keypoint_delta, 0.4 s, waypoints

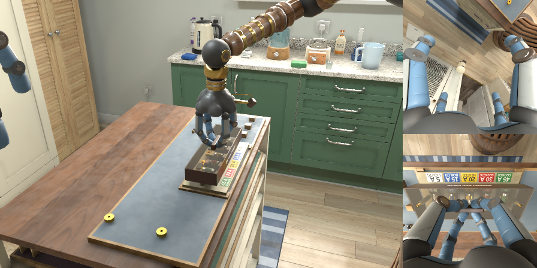R 38 550 1002, 0 100 0, -90 0 -44, 18, tips 0 -19 177, 18 -1 177, -1 19 177, -19 1 177. L -296 153 354, 0 100 0, 49 0 87, 195, tips 0 110 179, 110 0 179, 0 -110 179, -110 0 179. Base. Camera 664, -1 46 89, 100 2 0

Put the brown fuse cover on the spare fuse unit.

R500502500486499494513499507t498513492i484512490m512481488r518488489 L501500500499500500499500500 B500500500
